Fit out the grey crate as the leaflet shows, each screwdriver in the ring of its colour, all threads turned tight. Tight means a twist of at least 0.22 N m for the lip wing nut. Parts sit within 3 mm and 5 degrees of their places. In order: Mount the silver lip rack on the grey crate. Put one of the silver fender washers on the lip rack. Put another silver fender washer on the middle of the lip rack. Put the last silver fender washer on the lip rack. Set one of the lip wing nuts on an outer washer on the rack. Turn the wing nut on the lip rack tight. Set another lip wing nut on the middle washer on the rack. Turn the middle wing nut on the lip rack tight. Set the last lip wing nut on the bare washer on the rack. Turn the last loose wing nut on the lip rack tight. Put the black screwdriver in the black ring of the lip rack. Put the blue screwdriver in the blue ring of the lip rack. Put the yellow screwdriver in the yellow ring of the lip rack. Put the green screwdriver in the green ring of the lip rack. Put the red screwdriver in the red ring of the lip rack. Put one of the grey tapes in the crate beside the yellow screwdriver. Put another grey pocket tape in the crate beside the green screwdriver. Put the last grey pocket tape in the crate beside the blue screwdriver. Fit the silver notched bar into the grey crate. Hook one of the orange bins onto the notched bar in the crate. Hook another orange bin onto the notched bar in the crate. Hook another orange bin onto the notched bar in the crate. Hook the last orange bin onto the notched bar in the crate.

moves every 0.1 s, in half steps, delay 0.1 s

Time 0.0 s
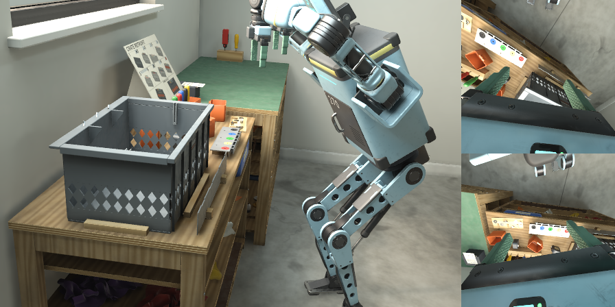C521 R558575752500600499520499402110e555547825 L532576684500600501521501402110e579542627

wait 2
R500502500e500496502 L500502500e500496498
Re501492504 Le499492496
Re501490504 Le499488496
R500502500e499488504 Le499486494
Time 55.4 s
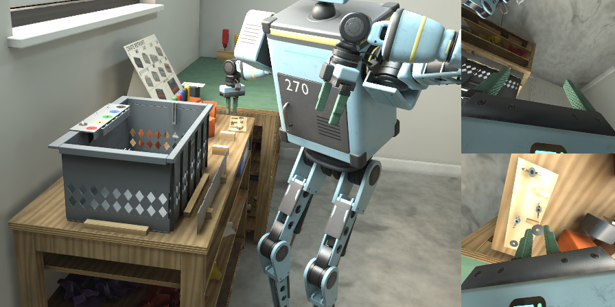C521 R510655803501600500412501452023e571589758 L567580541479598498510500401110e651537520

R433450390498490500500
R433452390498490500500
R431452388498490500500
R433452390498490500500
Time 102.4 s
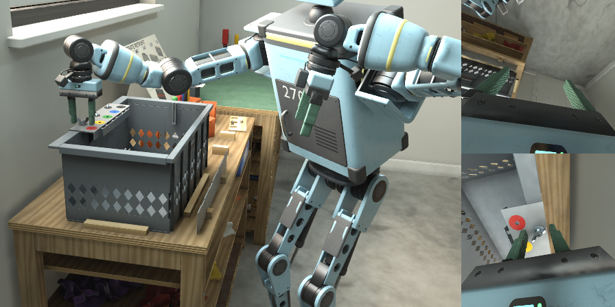C521 R402612600501600499401501489044e463581640 L549580518479598501498500400110e630538487

R500500500498380500500
R500500500500380500500
R500498500500380500500
R500500500498378500500
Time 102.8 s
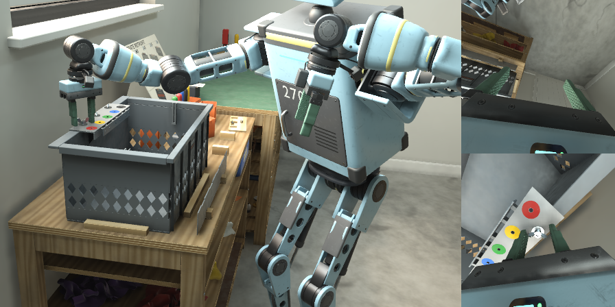C521 R402612600501600498446499416044e462580643 L549580518479598501498500400110e630538487

R500500500498378500500e490490517
R500500500500380500500
R500500500500380500500
R500502500500380498500
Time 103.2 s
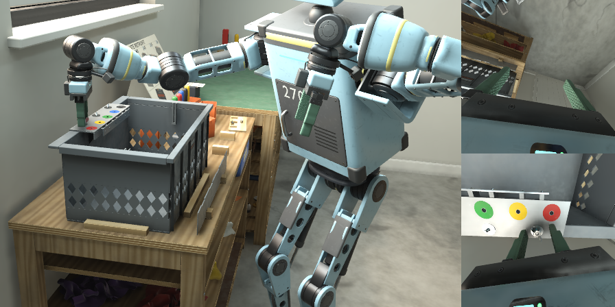C521 R402612600501600498533498405044e461578646 L549580518479598501498500400110e630538487

R500500500500378500500
R500498500498380500500
R500500502498380500500
R500500500500380500500
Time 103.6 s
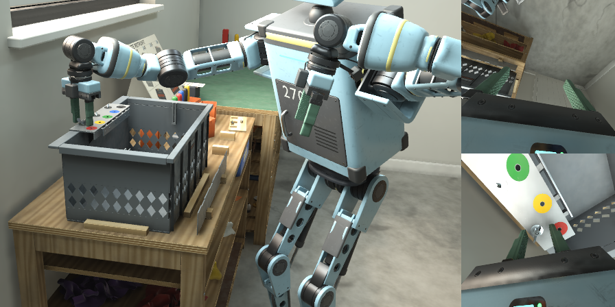C521 R402612600501600498590498457044e460577647 L549580518479598501498500400110e630538487

R500500500500378500500
R500500500500380500500
R500500502498380500500
R500500500498380500500
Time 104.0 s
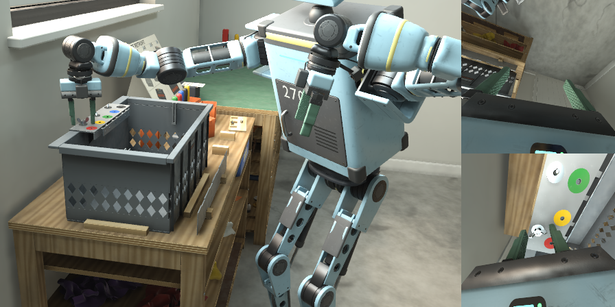C521 R402612600501600498585500553044e459575649 L549580518479598501498500400110e630538487

R500500500500380500500
R500500500500378500500
R500500500498382500500
R500500500498404500500
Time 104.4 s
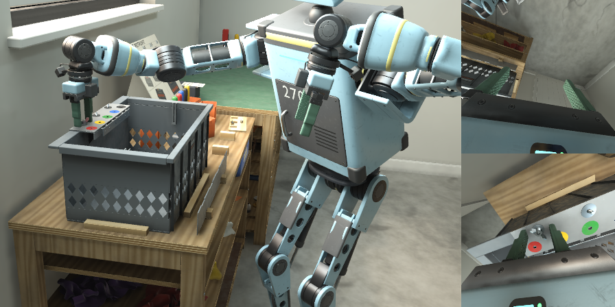C521 R402612600501600498512502599044e459573651 L549580518479598501498500400110e630538487

R500500500500434500462
R500500498500490500500
R500500498500542500500
R500500500500584500500e500500500
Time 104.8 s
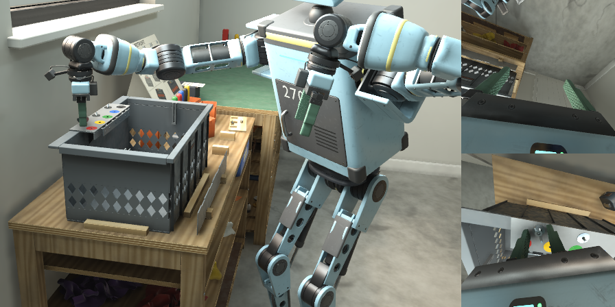C521 R402612600501600498482502598020e459573651 L549580518479598501498500400110e630538487

R500500498500608500500
R500500498502618500500
R500500498502620500500
R502500498500622500500
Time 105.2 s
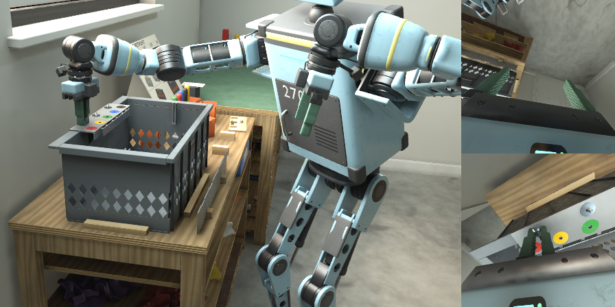C521 R402612600501600498557501582012e459574650 L549580519479598501498500400110e630537487

R502500498500620500500
R502500498500622500500
R500498498500620500500
R500498498502620500500
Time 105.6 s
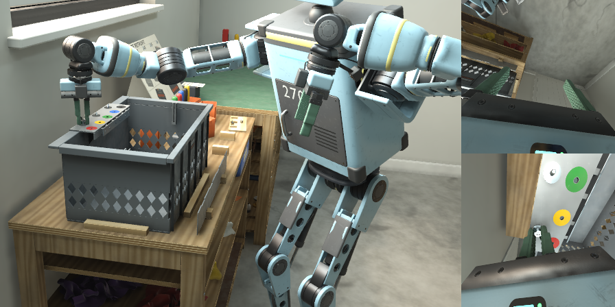C521 R402612600501600498600499507012e460576648 L549580519479598501498500400110e630537487

R500498498502622500500
R502498498500622500500e501504494
R502498498500622500500
R502498498500620500500
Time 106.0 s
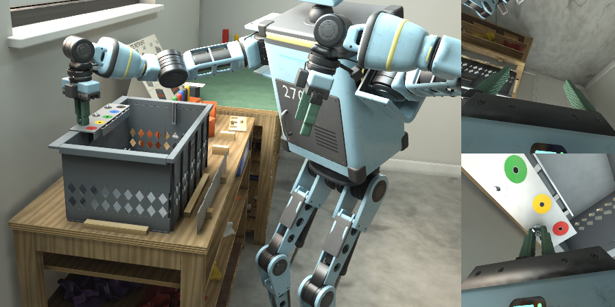C521 R402612600501600498567498426012e461577647 L549580518479598501498500400110e630537487

R500498498500622500500
R500498498500622500500
R502498498500622500500
R502498498500622500500
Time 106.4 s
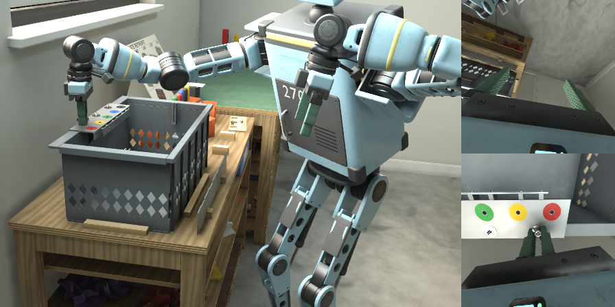C521 R402612600501600498484498401012e462579644 L549580519479598501498500400110e630537487

R501498496500622500500
R501496496500622500500
R502496498500616498500e503500490
R502496498500586498500
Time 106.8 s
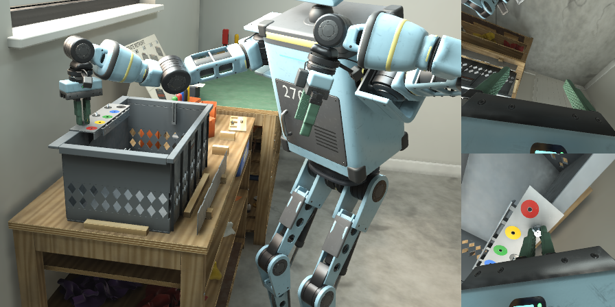C521 R402612600501600498413500451012e463581641 L549580519479598501498500400110e630537487

R500496498500558500500
R500496498500544500500
R501496496500540500500
R501496496500540500500
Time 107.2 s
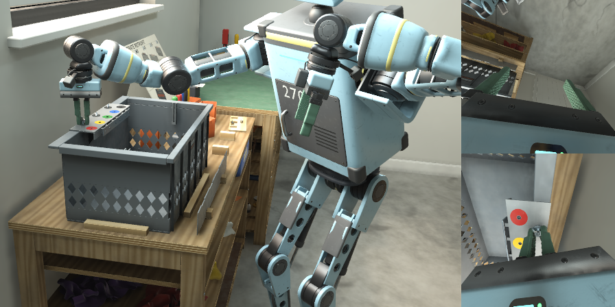C521 R402612600501600498400501493012e463581640 L549580519479598501498500400110e630537487

R501496496500546500500
R500496498500572500500
R500496498500598500500
R500496498500594500500
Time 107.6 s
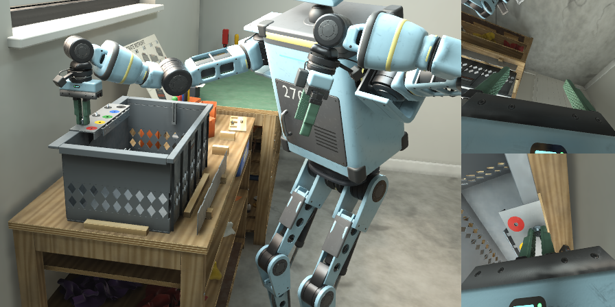C521 R402612600501600498407501537012e465582638 L549580519479598501498500400110e630537487

R501496496500574500500
R501496496500542500500
hold
hold
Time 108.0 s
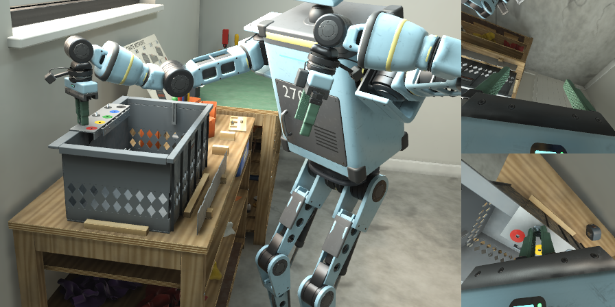C521 R402612600501600498433502574012e465582636 L549580519479598501498500400110e630537487

R500500500500500500500
hold
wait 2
R502498498500472500532
R501496496500442500500
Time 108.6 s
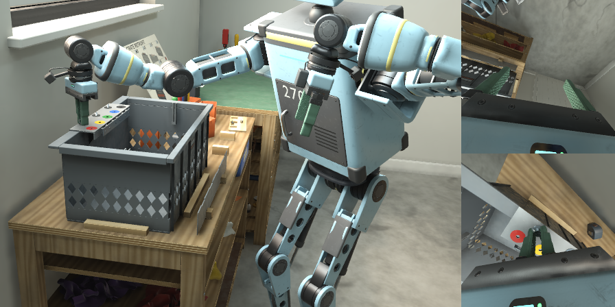C521 R402612600501600498432502573013e465582637 L549580518479598501498500400110e630538487

R500496498500412500500
R498500500500392500500
R500502502498382500500
R500500502498380498500
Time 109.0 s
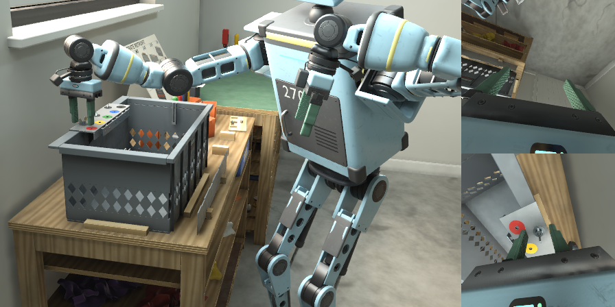C521 R402612600501600499401501513044e464582639 L549580518479598501498500400110e630538487

R500500500500380500500
R498498500500380500500
R500502500500378500500
R500500500498378500500
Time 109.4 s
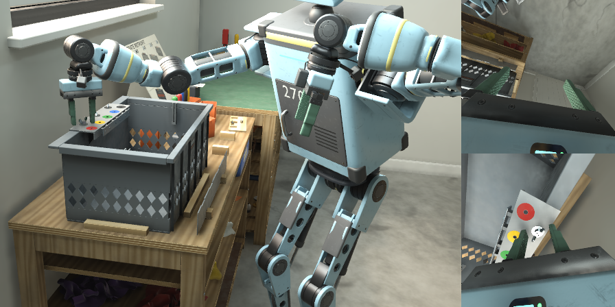C521 R402612600501600499428500431044e463580642 L549580518479598501498500400110e630537487

R500500500498378500500
R500498500500380500500
R500500500500380500500
R500500500500380498500e492486515
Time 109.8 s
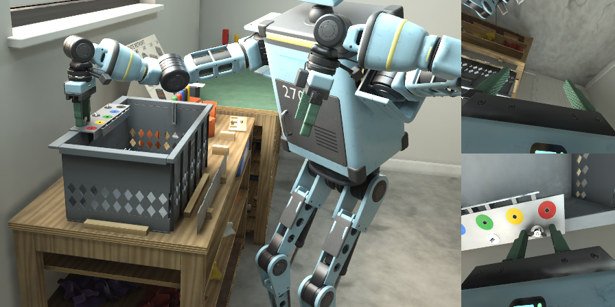C521 R402612600500600498510498400044e461579644 L549580518479598501498500400110e630537487

R500500500500378500500
R500500502498380500500
R500500500498382500500
R500500500500380500500
